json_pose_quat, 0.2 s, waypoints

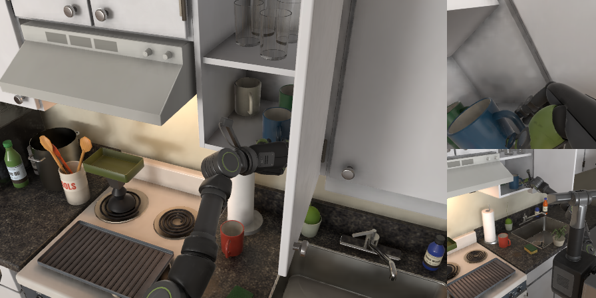R 694 -360 510, 93 18 -31, 19 -98 0, 27, tips 16 28 114, 24 69 114, 6 72 114, -12 73 111, -28 74 99. Camera -169 -565 1069, 77 31 -55, 37 -93 -1
{"arm": {"position": [0.694, -0.360, 0.510], "rotation": [0.057, -0.807, -0.076, -0.583], "gripper": 0.027, "thumb": [0.016, 0.028, 0.114], "index": [0.024, 0.069, 0.114], "middle": [0.006, 0.072, 0.114], "ring": [-0.012, 0.073, 0.111], "little": [-0.028, 0.074, 0.099]}}

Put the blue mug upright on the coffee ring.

{"arm": {"position": [0.699, -0.359, 0.509], "rotation": [0.053, -0.807, -0.075, -0.584], "thumb": [0.016, 0.028, 0.113], "index": [0.025, 0.074, 0.114], "ring": [-0.012, 0.072, 0.111], "little": [-0.028, 0.074, 0.100]}}
